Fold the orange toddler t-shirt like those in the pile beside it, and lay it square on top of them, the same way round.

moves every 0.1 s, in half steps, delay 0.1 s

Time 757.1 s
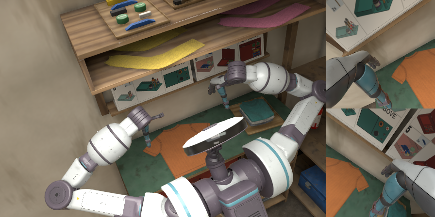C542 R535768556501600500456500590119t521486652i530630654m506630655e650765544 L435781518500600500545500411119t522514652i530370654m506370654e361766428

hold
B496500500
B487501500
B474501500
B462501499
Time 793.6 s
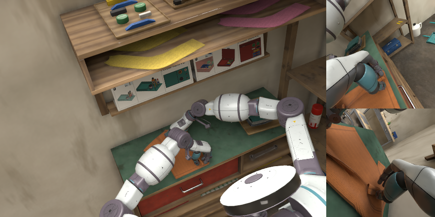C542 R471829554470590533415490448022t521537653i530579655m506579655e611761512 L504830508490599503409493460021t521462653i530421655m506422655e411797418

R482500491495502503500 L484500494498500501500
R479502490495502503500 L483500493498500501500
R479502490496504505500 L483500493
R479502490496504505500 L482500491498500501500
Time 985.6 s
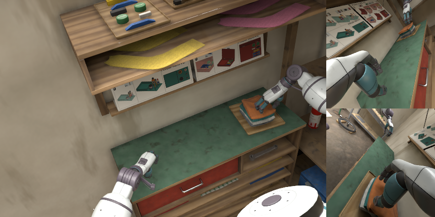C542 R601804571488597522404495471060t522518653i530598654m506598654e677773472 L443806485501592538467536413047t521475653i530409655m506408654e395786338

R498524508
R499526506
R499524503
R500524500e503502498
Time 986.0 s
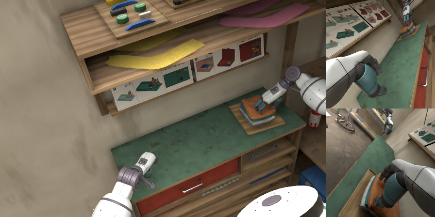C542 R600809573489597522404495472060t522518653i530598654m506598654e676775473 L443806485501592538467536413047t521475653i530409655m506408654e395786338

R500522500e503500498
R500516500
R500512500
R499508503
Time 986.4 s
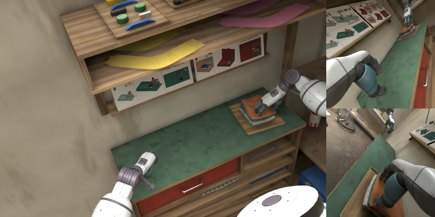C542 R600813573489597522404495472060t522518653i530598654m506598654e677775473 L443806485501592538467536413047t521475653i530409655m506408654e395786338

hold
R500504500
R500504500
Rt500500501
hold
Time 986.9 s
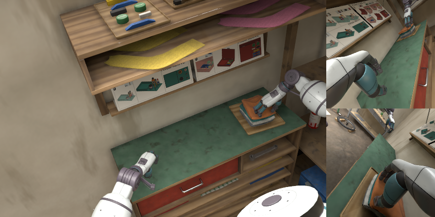C542 R600814573489597522404495472059t521518653i530598654m506598654e677775473 L443806485501592538467536413047t521475653i530409655m506408654e395786338

hold
Rt500499500
hold
R501502502t500497500i500502501m500502501
R501496502498500501500t500492500i500507500m500505500
R500490500t501488500i500511500m500509500
R498482501t501484500i500515500m500511500
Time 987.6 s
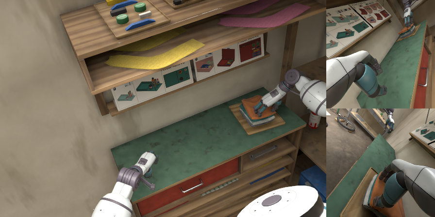C542 R600813573489597521404495472071t521512654i530604655m506603654e676775473 L443806485501592538467536413047t521475653i530409655m506408654e395786338

R498476501t501485499i500514499m500511500
R500474500i500510500m500511500
R500474500t500492500i500508500m500511500
R500474500t500494500i500506500m500510500
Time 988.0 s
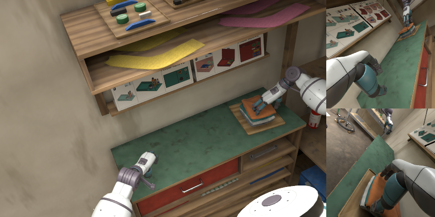C542 R600808573488597522404495472098t522498653i530618654m506615655e676774473 L443806485501592538467536413047t521475653i530409655m506408654e395786338

R501474497
R502472492504500499500
R500470483508500502500
R499468467511500502500e542492469
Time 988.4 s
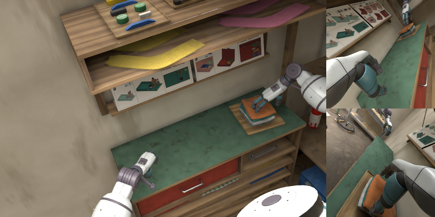C542 R600802572489597524404496472109t522493653i530623654m506623655e676773473 L443806485502592538467536413047t521475653i530409655m506408654e395786338

R499472452512500504500e553490461
R499476445512502504500
R499482442512502504500
R499486445514500503500
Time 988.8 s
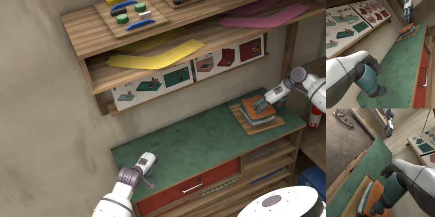C542 R600796562487594533404496473109t522493653i530623654m506623655e687771465 L444806485502592538467536413047t521475653i530409655m506408654e395786338

R497492446511498502500
R496494445508498502500
R497496446508500502500
R497498446508500502500
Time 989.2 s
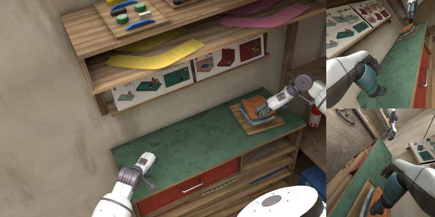C542 R599794550486590541404498472109t522493653i530623654m506623655e696772456 L443806485502592538467536413047t521475653i530409655m506408654e395786338

R497498446507500500500
R496498449506500501500
R495498455506500501500
R497500461504498499500
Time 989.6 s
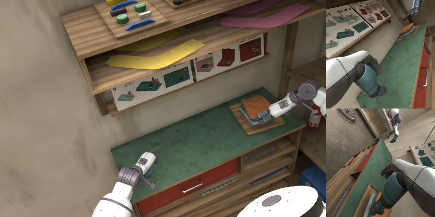C542 R598794539486588546404500473109t522493653i530623654m506623655e704773447 L443806485502592538467537413047t521475653i530409655m506408654e395786338

R497500468503498501500
R499502481
hold
hold
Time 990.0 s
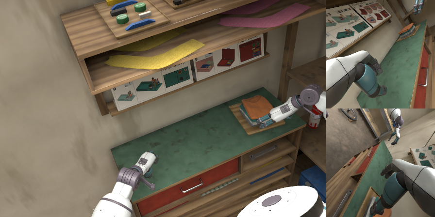C542 R598794533486587548404500472109t522493653i530623654m506623655e707773443 L443806485502592538467536413047t521475653i530409655m506408654e395786338

R498500501500500500500
hold
hold
hold
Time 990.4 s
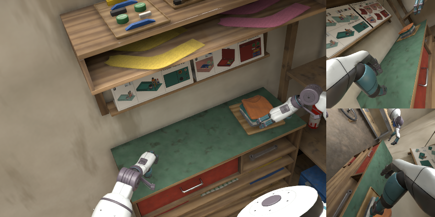C542 R598794533486587548404500472109t522493653i530623654m506623655e707773443 L443806485501592538467536413047t521475653i530409655m506408654e395786338

hold
hold
hold
hold
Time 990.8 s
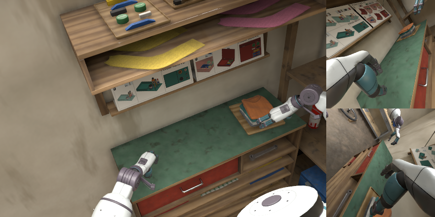C542 R598794533486587548404500472109t522493653i530623654m506623655e707773443 L443806485501592538467536413047t521475653i530409655m506408654e395786338

hold
hold
hold
hold
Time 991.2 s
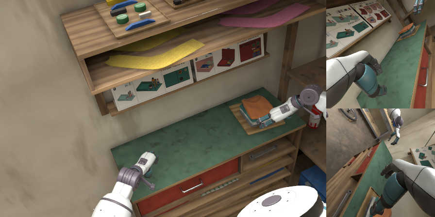C542 R598794533486587548404500472109t522493653i530623654m506623655e707773443 L443806485501592538467536413047t521475653i530409655m506408654e395786338

done
